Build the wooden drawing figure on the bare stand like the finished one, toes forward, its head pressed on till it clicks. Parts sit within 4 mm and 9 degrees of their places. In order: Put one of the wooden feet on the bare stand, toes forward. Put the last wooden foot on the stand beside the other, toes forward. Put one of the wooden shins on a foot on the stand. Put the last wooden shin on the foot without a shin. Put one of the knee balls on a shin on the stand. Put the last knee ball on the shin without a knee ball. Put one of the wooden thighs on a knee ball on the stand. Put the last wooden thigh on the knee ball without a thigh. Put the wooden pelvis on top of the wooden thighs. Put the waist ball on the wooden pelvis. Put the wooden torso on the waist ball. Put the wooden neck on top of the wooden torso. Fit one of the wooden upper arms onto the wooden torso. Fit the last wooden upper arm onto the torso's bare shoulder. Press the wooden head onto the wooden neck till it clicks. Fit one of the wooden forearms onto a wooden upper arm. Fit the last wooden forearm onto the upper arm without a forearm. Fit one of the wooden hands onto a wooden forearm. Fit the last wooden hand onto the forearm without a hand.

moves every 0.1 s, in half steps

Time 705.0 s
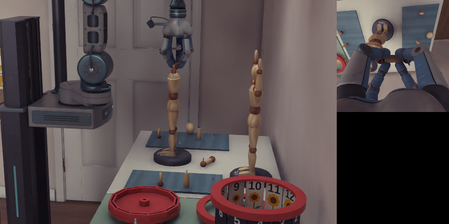C515 R513574694500600500582500558023t500479657i520500657m500521657r479500657e441514700

Ri487502494m501487494r514502493
Ri487502494m501487494r514502493
R500500498i487502494m501487494r514502493
R500502498i487502494m501487494r514502493
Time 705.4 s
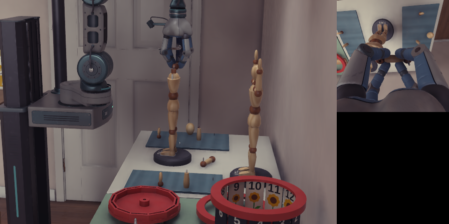C515 R513574694500600500582500557023t500479657i520500657m500521657r479500657e441514700

R501504496500502500500i487502494m501487494r514502493
R501504496i487502494m501487494r514502493
R500508498i487502494m501487494r514502493
R500510500i487502494m501487494r514502493
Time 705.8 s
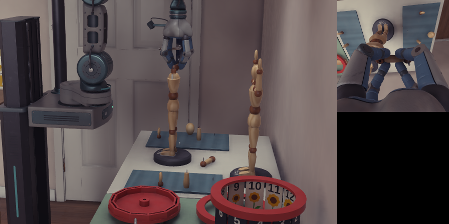C515 R513575693500600500582500557023t500479657i520500657m500521657r479500657e441514700

R500510500i487502494m501487494r514502493
R500512500i487502494m501487494r514502493
R500512500i487502494m501487494r514502494
R500512500i487502494m502487494r514502494
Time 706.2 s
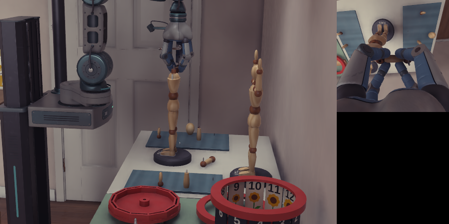C515 R513578693500600500582500557023t500479657i520500657m500521657r479500657e441514700

R500512500i487503494m502487494r514503493
R500510500i487503494m502487494r514503493
R500506500i487503494m502487494r514503493
Ri487503494m502487494r514503493
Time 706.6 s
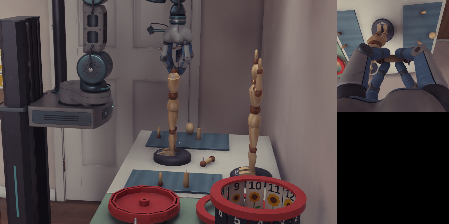C515 R513580693500600500582500557023t500479657i520500657m500521657r479500657e441514699

Ri487503494m502487494r514503493
Ri487503494m502487494r514503493
Rt500507497i489502495m501489495r512502495
Rt500503499i495501498m501495498r505501498
Rt500499500i501500500m500501500r499500500
Rt500497500i503500500m500503500r497500500
Rt500495500i505500500m500505500r495500500
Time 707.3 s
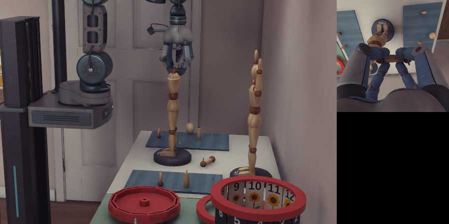C515 R513580693500600500582500557027t500477657i522500657m500523657r476500657e441514699

Rt500490500i511500500m500510500r490500500
Rt500490500m500510500r489500500
Rt500494500m500506500r494500500
Ri503500500
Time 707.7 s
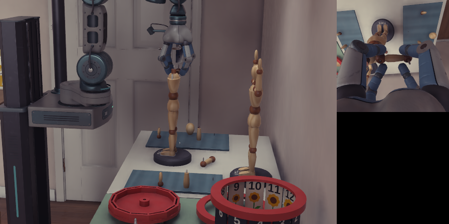C515 R513580693500600500582500557046t500467657i532500657m500532657r467500657e441514699

hold
Rr501500500
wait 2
R500486500
R504468497500502500500
R516454487500514500500
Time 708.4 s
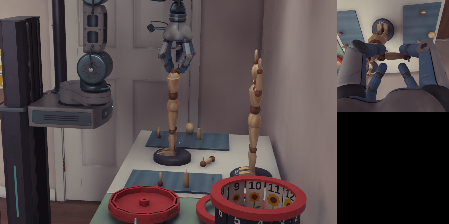C515 R513577693500600500583500556046t500467657i532500657m500532657r468500657e442514700

R530452476500524500500
R543458468500532500500e551506491
R548466463500538500500t500498500i502500500m500502500r498500500e560508485
R552478458500540500500
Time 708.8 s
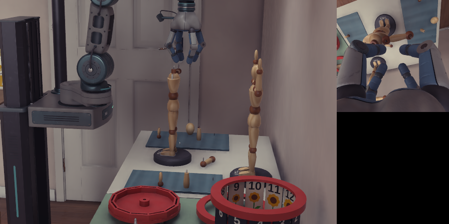C515 R521567687500600500593500537046t500467657i532500657m500532657r468500657e451515698

R555488456500538500500
R557504455500538500500
R554518458498538500500
R548534461498538500500
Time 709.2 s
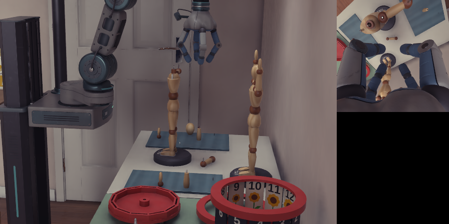C515 R533568678499600500600501510049t500465657i534500657m500534657r466500657e465518696

R541546466500538498500
R532556472500538498500
R524560477500538498500
R517566483500538498500
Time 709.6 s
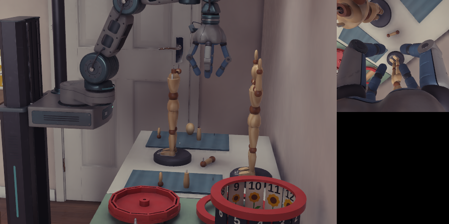C515 R540579672499600500598501482050t500465657i534500657m500534657r466500657e472521693

R512568486500538500500
R508568490500538500500
R507570495500538498500
R503570495500538498500
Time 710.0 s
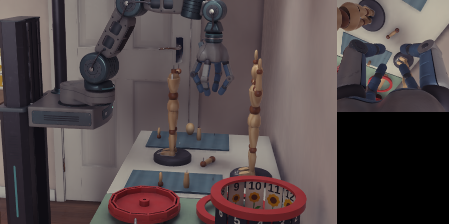C515 R543594669500600500589500455050t500465657i534500657m500534657r466500657e475522692

R499570496500538500500
R500572498500538500500
R500570498498538500500
R498570498498536498500
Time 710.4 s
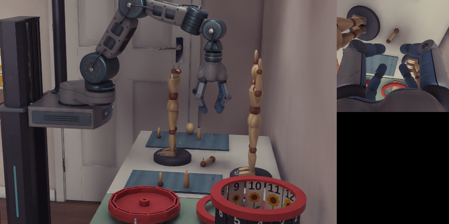C515 R542609669499600500573501431050t500465657i534500657m500534657r466500657e477524691

R498570498500536498500
R496570501500538500500
R496570501500538500500
R498570502500538498500
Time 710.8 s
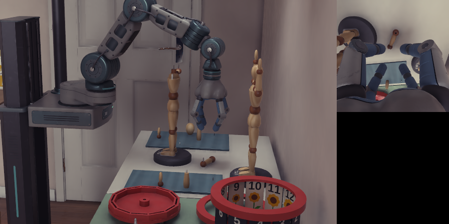C515 R542624668499600500551500414050t500465657i534500657m500534657r466500657e482527690

R498570500500538498500e520522488
R498572500500538500500
R498568500500536500500
R498556502500524500500
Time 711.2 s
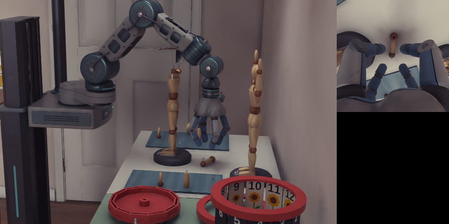C515 R542639669499600500525500403050t500465657i534500657m500534657r466500657e487532688

R498542500500512498500
R500522498500506498500
hold
R500500502
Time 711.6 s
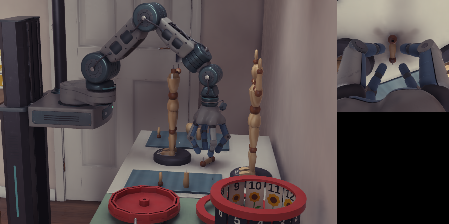C515 R542645669500600500519500402050t500465657i534500657m500534657r466500657e489534687

hold
R500502500
R500518500
R500534500
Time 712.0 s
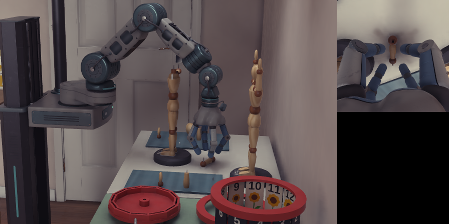C515 R541647669500600500519500402050t500465657i534500657m500534657r466500657e490535687

R500544500
R500542500
R500526500
hold
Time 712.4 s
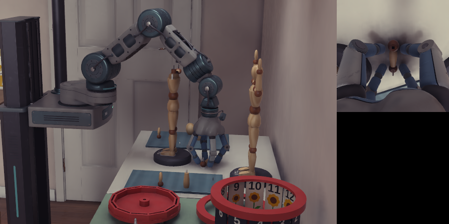C515 R542655669500600500519500402050t500465657i534500657m500534657r466500657e493539686

R500500500
Rt500504500i495500500m500496500r505500500
hold
Rt500504500
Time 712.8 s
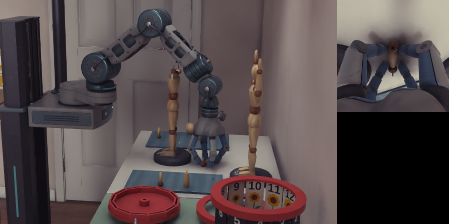C515 R542655669500600500519500402043t500469657i530500657m500531657r470500657e493539686

Rt500504500i495500500m500496500r505500500
Rt500504500i495500500m500496500r505500500
Rt500504500m500496500r505500500
Rt500504500i495500500m500496500r505500500
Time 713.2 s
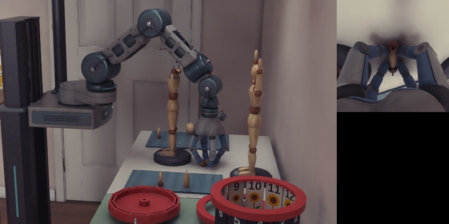C515 R542655669500600500519500402035t500473657i526500657m500527657r475500657e493539686

Rt500504500i495500500m500496500r505500500
Rt500504500m500496500r505500500
Rt500504500i498500500m500496500r505500500
Rt500499500i501500500m500496500r501500500
Rt500501500i498500499m500499500r502500499
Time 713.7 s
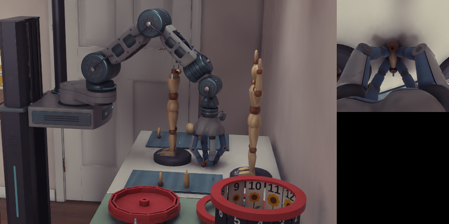C515 R542655669500600500519500402028t500476658i524500658m500523658r479500658e493539686

Rt500504498i492500496m500494497r507500496
Rt500509496i486500494m500489495r513500494
Rt500510495i483500492m500486493r516500492
Ri484500493r515500493
hold
